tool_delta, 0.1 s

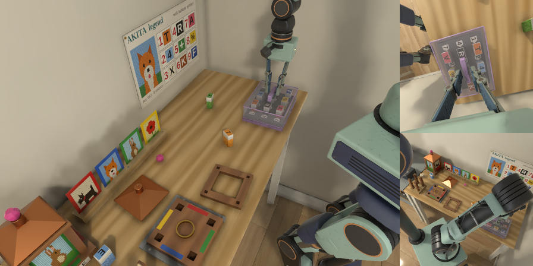R 231 539 809, -1 100 0, -87 0 48, 26. Base. Camera 642, -4 68 74, 100 6 0

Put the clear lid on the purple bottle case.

R500500500500500500515 B500500500
